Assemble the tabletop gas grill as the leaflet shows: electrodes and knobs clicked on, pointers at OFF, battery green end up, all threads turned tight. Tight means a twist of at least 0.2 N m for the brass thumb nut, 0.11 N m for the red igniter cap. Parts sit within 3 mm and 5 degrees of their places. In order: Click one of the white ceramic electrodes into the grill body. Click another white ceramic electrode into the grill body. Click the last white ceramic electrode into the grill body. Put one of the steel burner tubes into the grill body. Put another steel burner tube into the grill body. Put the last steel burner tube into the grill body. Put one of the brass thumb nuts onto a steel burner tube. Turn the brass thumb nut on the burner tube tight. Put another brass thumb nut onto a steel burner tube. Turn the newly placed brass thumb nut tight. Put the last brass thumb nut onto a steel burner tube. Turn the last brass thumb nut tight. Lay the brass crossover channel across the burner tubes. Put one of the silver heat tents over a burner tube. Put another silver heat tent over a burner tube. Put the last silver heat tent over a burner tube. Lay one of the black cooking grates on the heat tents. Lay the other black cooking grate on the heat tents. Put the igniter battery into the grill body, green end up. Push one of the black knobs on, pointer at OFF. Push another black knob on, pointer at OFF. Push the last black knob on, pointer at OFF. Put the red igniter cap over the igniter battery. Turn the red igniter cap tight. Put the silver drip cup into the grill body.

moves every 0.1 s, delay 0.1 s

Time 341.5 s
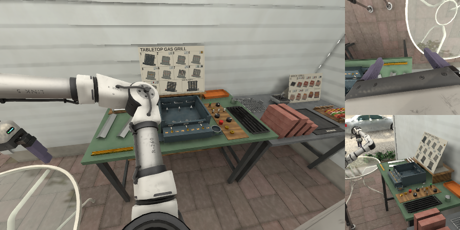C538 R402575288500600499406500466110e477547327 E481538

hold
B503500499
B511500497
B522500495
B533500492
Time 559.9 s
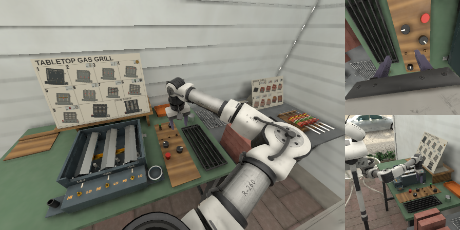C538 R509610364509599504406510468064e565560297 E481538

B500460500
B500462500
B500464500
B500467500
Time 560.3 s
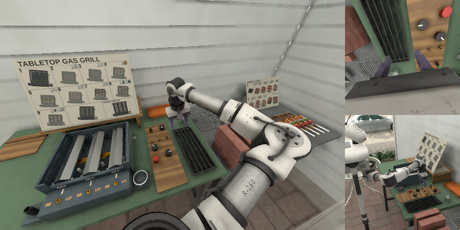C538 R509610364509599504406510468064e565560297 E481538

B500470500
B500473500
B500477500
B500481500
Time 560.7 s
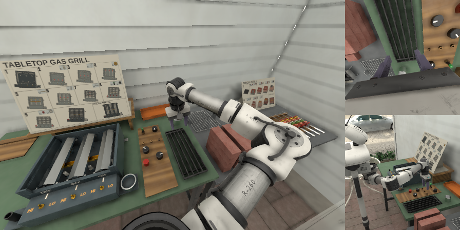C538 R509610364509599504406510468064e566560298 E481538

B500485500
B500488500
B500492500
hold
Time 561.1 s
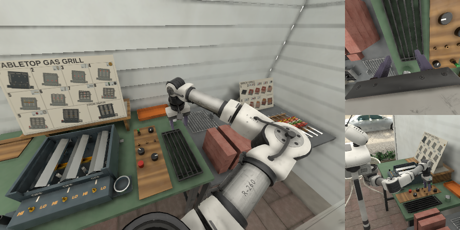C538 R509610364509599504406510468064e567560298 E481538

hold
hold
E507502
E528508
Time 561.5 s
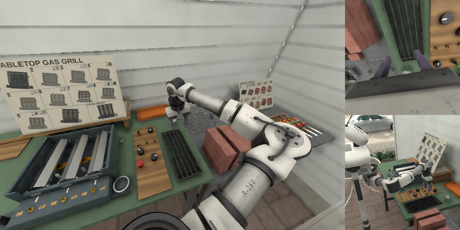C538 R509610364509599504406510468064e567560298 E481538

E561517
E594526
E617533
E623534
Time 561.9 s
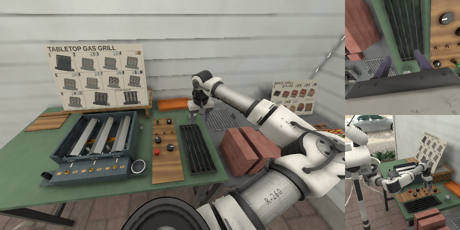C542 R543608359510599502401510493064e583559280 E496542

E610531
E581523
hold
hold
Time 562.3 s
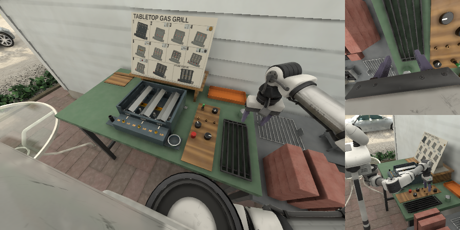C549 R594606330510599497407510536064e596556242 E521549

hold
hold
hold
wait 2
R497501494
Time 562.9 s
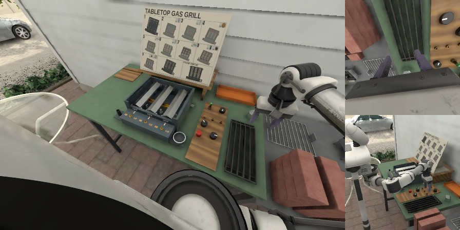C550 R598605326510599497409510540064e596556238 E524550

R493504488500500500476
R488511479501500502500
R484519473501499503500
R481527466501499504500
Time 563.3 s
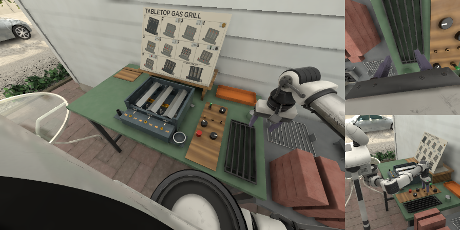C550 R596608321509600497409509540064e596557233 E524550

R479532463501499505500
R481534467502499505500
R484534475501499505500
R490529485
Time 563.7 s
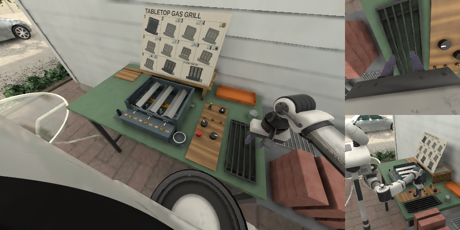C550 R588620307503600499408503539040e593566217 E524550

R495522493
R499512497
R500504499
hold
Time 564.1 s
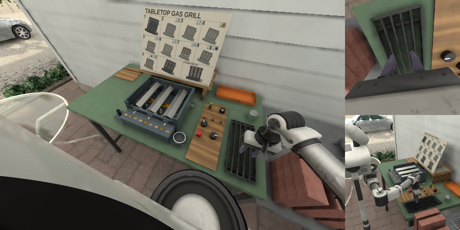C550 R585630303500600499408501538040e592571213 E524550

hold
hold
hold
R501500499
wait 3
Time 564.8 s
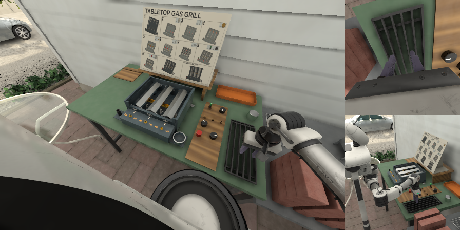C550 R586630302500600499408501538040e592571213 E524550

R502504506501500500500
R504508513
R506513519
R507515521
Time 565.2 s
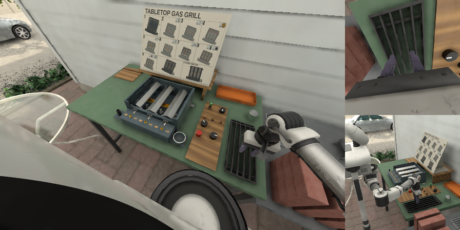C550 R586631305500600500408500538040e593572215 E524550

R507516521
R506516519
R504515512
R501514505
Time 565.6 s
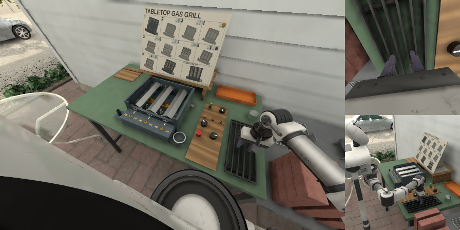C550 R589638314500600500408500538040e596575223 E524550

R500509501
hold
R500500500500500501500
R500500500500500501460
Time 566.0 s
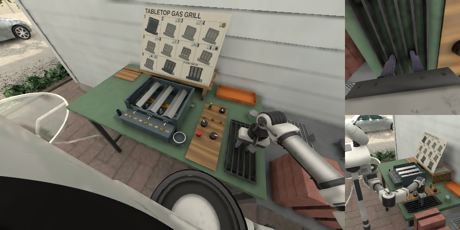C550 R589642315500600500408500538040e597577225 E524550

hold
hold
hold
hold
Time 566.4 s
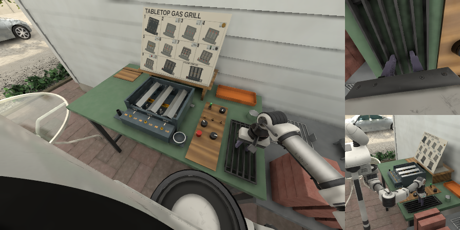C550 R589642315499600500408499538031e597578225 E524550

hold
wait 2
R500490500
R499478500
R497461503500502499500
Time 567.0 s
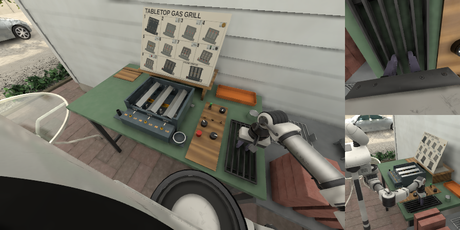C550 R589640315499600500408499538030e596577224 E524550

R492447507501505500500
R484443515501509500500
R476447522500513500500
R466457530500518500500
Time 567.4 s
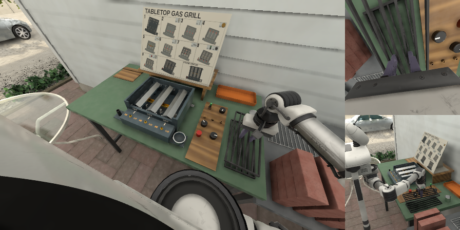C550 R584620319499600500412499547030e597567228 E524550

R460466535501522500500
R455477539501523500500
R454485541500523500500
R452492542500523500500
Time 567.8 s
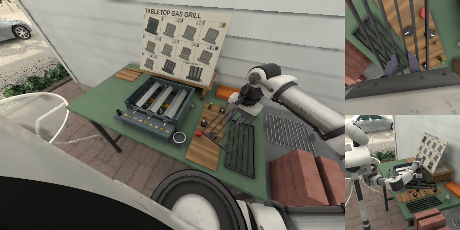C550 R567608334500600500432500573030e597556245 E524550

R452495542501523500500
R452497542501523500500
R453498542501523500500
R452498542501523500500e480497556
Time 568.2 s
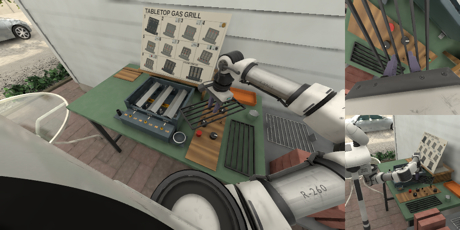C550 R547606351500600500462500592030e592549269 E524550

R452497542500523500500e479507557
R452498542500523501500
R453498542501524501500
R452498541501524500500
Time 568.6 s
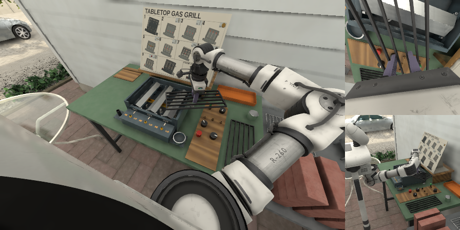C550 R526607368499600499496501600030e582549293 E524550

R452497542501523500500
R452498542501521500500
R454499542501518500500
R456500539500513500500
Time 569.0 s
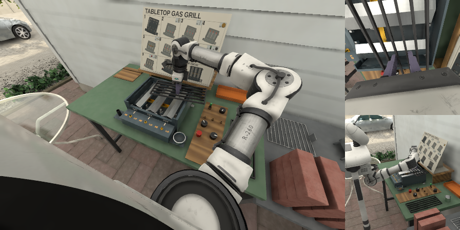C550 R506607385500600500529500596030e565548312 E524550

R460502536500509500500
R470504528501505500500
R481504518
R492502509
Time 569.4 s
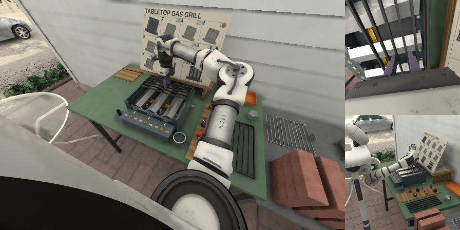C550 R490609398500600500540501592030e546551326 E524550

hold
hold
hold
hold
R502499498499500499500
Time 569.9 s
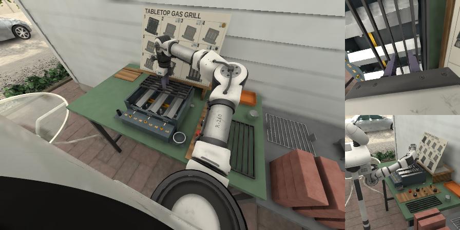C550 R489609400500600500540500592030e543553327 E524550

R504501497499500498500
R504505497499500497500
R502506499499500497500
R498504501
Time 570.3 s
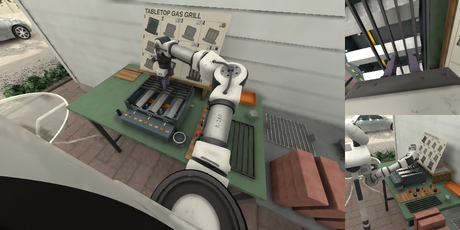C550 R490611399502600499540500592030e543553327 E524550

R495501502
R496501501500500501500
R498504500501500502500
R501506500501500503500
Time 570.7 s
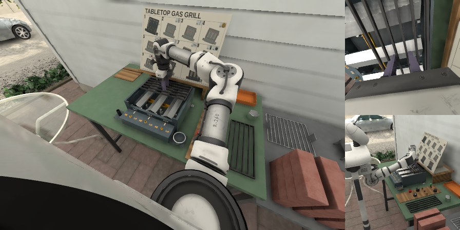C550 R489613400503600498540501592030e542554329 E524550

R501505499501500503500
R501501500
R501498502
hold
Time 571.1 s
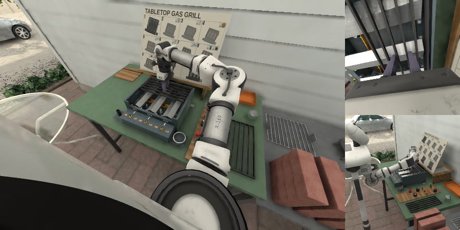C550 R489616400500600499540501592030e544556328 E524550

hold
hold
R500500500500500500510
R500500500500500500508
hold
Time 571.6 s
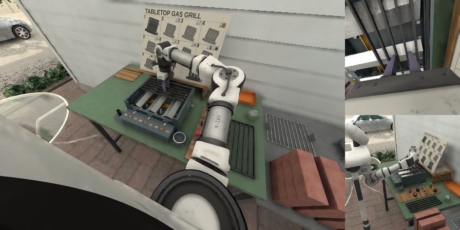C550 R489616401500600499540501591030e544556328 E524550

hold
hold
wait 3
R501491499
R504481497
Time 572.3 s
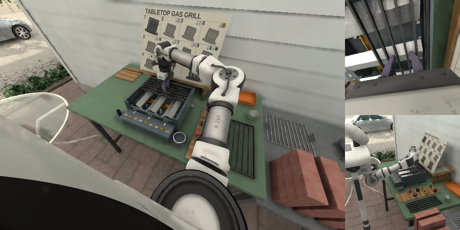C550 R489616401500600499540501591038e544556328 E524550

R516476490500502500500
R528479483500504500503
R542486475500509500500
R550494469500514500500
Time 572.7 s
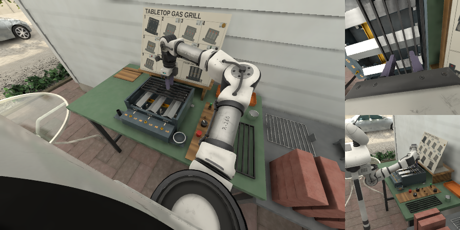C550 R497607396500600500544501590038e549551324 E524550

R554500466500520500500e547494461
R554503465500525500500e546504461
R555506465499526500500
R555508466499526500500
